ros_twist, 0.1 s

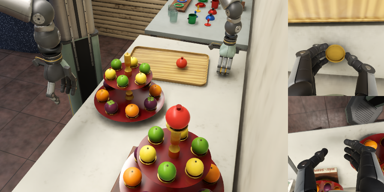R 419 -284 985, -1 0 -100, -54 84 0, 44, tips 0 -31 145, 23 29 146, 0 30 146, -23 29 146. L 492 535 826, 1 -2 -100, -58 81 -2, 48, tips 0 32 144, 23 -29 146, 0 -34 146, -23 -28 146. Base. Camera 1198 -473 1585, -63 45 -63, 58 82 0

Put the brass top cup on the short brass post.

right_twist: {linear: {x: 0.000, y: 0.000, z: 0.000}, angular: {x: 0.00, y: 0.00, z: 0.00}}
right_gripper: {position: 0.044}
right_thumb: {thumb_x: 0.000, thumb_y: 0.000, thumb_z: 0.000}
right_index: {index_x: 0.000, index_y: 0.000, index_z: 0.000}
right_middle: {middle_x: 0.000, middle_y: 0.000, middle_z: 0.000}
right_ring: {ring_x: 0.000, ring_y: 0.000, ring_z: 0.000}
left_twist: {linear: {x: 0.004, y: -0.002, z: 0.027}, angular: {x: 0.00, y: 0.00, z: 0.00}}
left_gripper: {position: 0.034}
left_thumb: {thumb_x: 0.000, thumb_y: 0.000, thumb_z: 0.000}
left_index: {index_x: 0.000, index_y: 0.015, index_z: 0.005}
left_middle: {middle_x: 0.000, middle_y: 0.011, middle_z: 0.000}
left_ring: {ring_x: 0.000, ring_y: 0.012, ring_z: 0.003}
cmd_vel: {linear: {x: 0.000, y: 0.000}, angular: {z: 0.00}}
